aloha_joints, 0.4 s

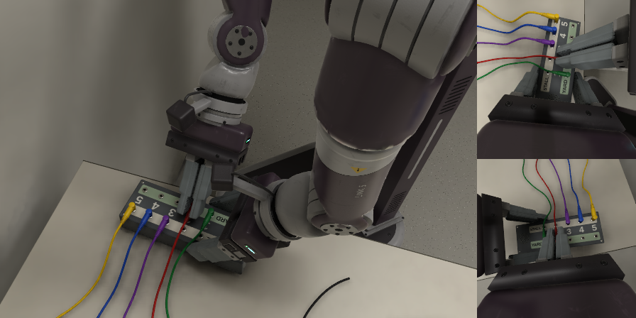R joints -50 32 95 15 70 -5 116, 409 200 856, 47 43 -77, 68 -73 0, 7. L joints 32 65 14 115 -65 -44 161, 395 231 834, 44 -47 -76, -74 -68 0, 65. Torso joints 787. Camera 533 537 1460, -29 -51 -81, -90 43 5
[0.556, 1.128, 0.239, 1.999, -1.142, -0.769, 2.817, 0.69, -0.872, 0.552, 1.665, 0.268, 1.222, -0.083, 2.019, 0.08, 0.787]

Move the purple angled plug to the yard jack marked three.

[0.543, 1.142, 0.243, 1.985, -1.118, -0.755, 2.807, 0.58, -0.873, 0.538, 1.605, 0.354, 1.238, -0.085, 2.002, 0.24, 0.786]
